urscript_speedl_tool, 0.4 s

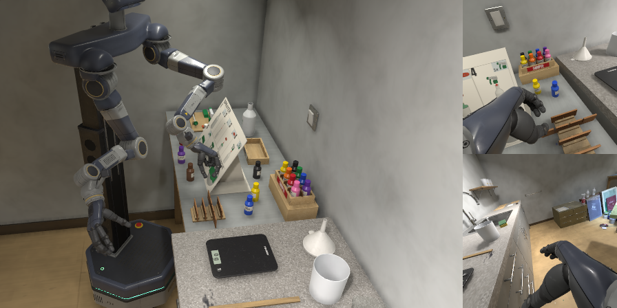R -306 927 924, 74 64 -20, -26 0 -97, 96, tips 15 -12 123, 21 106 124, 4 106 125, -13 107 122, -28 104 102. L -32 923 1284, 12 90 -42, -96 0 -28, 19, tips 15 -30 124, 23 -64 125, 7 -64 125, -10 -40 66, -21 -39 59. Base. Camera 1067, 3 54 84, 100 -6 0

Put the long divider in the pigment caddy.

speedl(in_tool([0.000, 0.000, 0.000, 0.00, 0.00, 0.00]), a=5) # right
rq_move(0) # right
set_thumb([0.000, 0.000, 0.000]) # right
set_index([0.000, 0.000, 0.000]) # right
set_middle([0.000, 0.000, 0.000]) # right
set_ring([0.000, 0.000, 0.000]) # right
set_little([0.000, 0.000, 0.000]) # right
speedl(in_tool([0.000, 0.000, 0.000, 0.00, 0.00, 0.00]), a=5) # left
rq_move(205) # left
set_thumb([0.000, 0.000, 0.000]) # left
set_index([0.000, 0.000, 0.000]) # left
set_middle([0.000, 0.000, 0.000]) # left
set_ring([0.000, 0.000, 0.000]) # left
set_little([0.000, 0.000, 0.000]) # left
set_base([0.053, 0.054, -0.183])
